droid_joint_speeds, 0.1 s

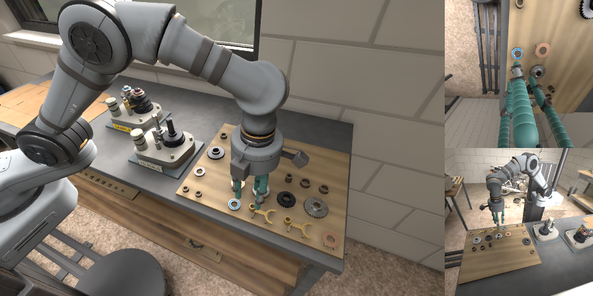R joints 37 33 38 82 -20 72 130, 326 -492 84, -1 1 -100, 64 77 0, 48. Torso joints 722. Base. Camera 27 -577 557, 63 33 -70, 43 -90 -4

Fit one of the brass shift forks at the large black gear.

[0.01, 0.03, 0.11, -0.07, 0.03, -0.04, 0.18, 0.63, 0.000, 0.000, 0.000, 0.00]
